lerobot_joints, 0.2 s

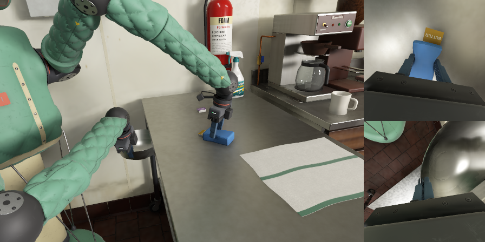R joints 72 4 -99 120 -112 71 -88, 372 284 835, -13 31 -94, -41 85 34, 3. L joints 119 -20 135 106 57 56 118, 691 450 934, -18 0 -98, 1 100 0, 50. Torso joints 666. Camera 1050 -340 1366, -50 77 -40, 85 53 -6
{"right_j1.pos": 72.2, "right_j2.pos": 4.0, "right_j3.pos": -98.7, "right_j4.pos": 119.6, "right_j5.pos": -112.2, "right_j6.pos": 70.7, "right_j7.pos": -88.5, "right_grip.pos": 2, "left_j1.pos": 118.7, "left_j2.pos": -19.6, "left_j3.pos": 134.9, "left_j4.pos": 106.5, "left_j5.pos": 57.1, "left_j6.pos": 56.2, "left_j7.pos": 117.8, "left_grip.pos": 45, "t1.pos": 665.8}

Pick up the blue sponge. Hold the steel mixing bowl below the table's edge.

{"right_j1.pos": 72.1, "right_j2.pos": 4.2, "right_j3.pos": -98.6, "right_j4.pos": 119.6, "right_j5.pos": -112.3, "right_j6.pos": 70.4, "right_j7.pos": -88.7, "right_grip.pos": 0, "left_j1.pos": 122.4, "left_j2.pos": -18.2, "left_j3.pos": 138.1, "left_j4.pos": 112.7, "left_j5.pos": 55.9, "left_j6.pos": 51.2, "left_j7.pos": 115.3, "left_grip.pos": 44, "t1.pos": 666.6}
